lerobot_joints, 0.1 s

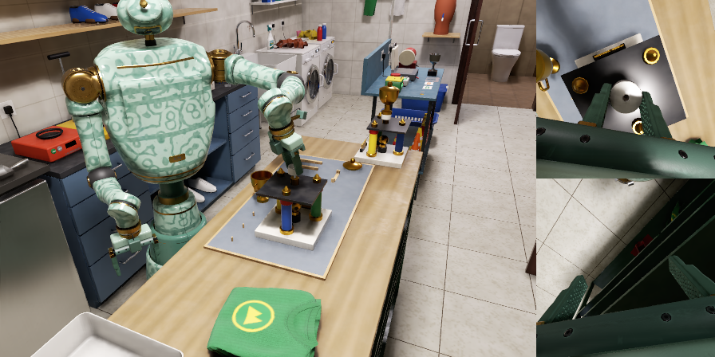R joints 6 2 -4 99 48 -127 49, 374 -235 806, 0 0 -100, 0 100 0, 110. L joints 86 28 -80 76 122 -137 7, 546 232 1081, -1 30 -95, 100 1 0, 38. Torso joints 416. Base. Camera 1391 -341 1581, -77 44 -46, 51 86 -3
{"right_j1.pos": 6.2, "right_j2.pos": 2.5, "right_j3.pos": -3.5, "right_j4.pos": 99.2, "right_j5.pos": 47.6, "right_j6.pos": -126.7, "right_j7.pos": 48.9, "right_grip.pos": 100, "left_j1.pos": 85.9, "left_j2.pos": 27.9, "left_j3.pos": -79.9, "left_j4.pos": 76.3, "left_j5.pos": 121.5, "left_j6.pos": -136.9, "left_j7.pos": 7.4, "left_grip.pos": 35, "t1.pos": 415.9, "forward.pos": 0.0, "left.pos": 0.0, "turn_left.pos": 0.0}

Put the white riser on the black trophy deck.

{"right_j1.pos": 6.2, "right_j2.pos": 2.5, "right_j3.pos": -3.5, "right_j4.pos": 99.2, "right_j5.pos": 47.6, "right_j6.pos": -126.7, "right_j7.pos": 48.9, "right_grip.pos": 100, "left_j1.pos": 85.6, "left_j2.pos": 28.0, "left_j3.pos": -79.9, "left_j4.pos": 76.4, "left_j5.pos": 121.1, "left_j6.pos": -136.6, "left_j7.pos": 7.2, "left_grip.pos": 24, "t1.pos": 415.9, "forward.pos": -0.2, "left.pos": 0.0, "turn_left.pos": 0.0}
